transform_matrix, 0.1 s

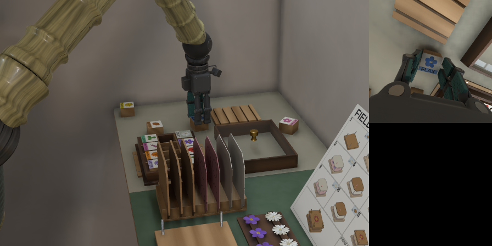R 846 -88 46, -1 0 -100, -47 -88 0, 51. Base. Camera -394 -1237 832, 64 63 -43, 69 -73 -4
matrix: 0.883 -0.469 -0.006 0.846 -0.469 -0.883 0.000 -0.088 -0.005 0.003 -1.000 0.046; gripper: 0.051
base: 0.000 0.000 0.000

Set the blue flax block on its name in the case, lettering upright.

matrix: 0.883 -0.469 -0.005 0.846 -0.469 -0.883 0.000 -0.088 -0.005 0.003 -1.000 0.046; gripper: 0.038
